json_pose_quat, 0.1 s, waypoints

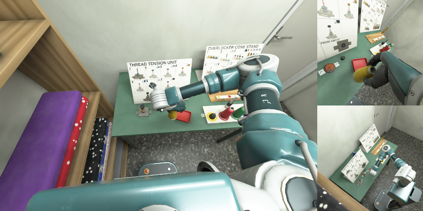R 417 -122 181, 0 0 -100, 40 -92 0, 35, tips 15 19 125, 24 69 125, 7 69 125, -10 41 56, -22 42 51. Base. Head -5 60. Camera 120 -9 758, 49 -4 -87, -9 -100 0
{"arm": {"position": [0.417, -0.122, 0.181], "rotation": [0.000, 0.979, 0.205, 0.002], "gripper": 0.035, "thumb": [0.015, 0.019, 0.125], "index": [0.024, 0.069, 0.125], "middle": [0.007, 0.069, 0.125], "ring": [-0.010, 0.041, 0.056], "little": [-0.022, 0.042, 0.051]}, "base": [0.000, 0.000, 0.000], "head": [-0.087, 1.049]}

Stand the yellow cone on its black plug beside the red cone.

{"arm": {"position": [0.417, -0.153, 0.186], "rotation": [0.001, 0.984, 0.178, 0.000], "gripper": 0.021, "thumb": [0.016, 0.031, 0.123], "index": [0.023, 0.062, 0.124], "middle": [0.006, 0.063, 0.123], "ring": [-0.010, 0.042, 0.056], "little": [-0.021, 0.042, 0.051]}, "head": [-0.086, 1.047]}
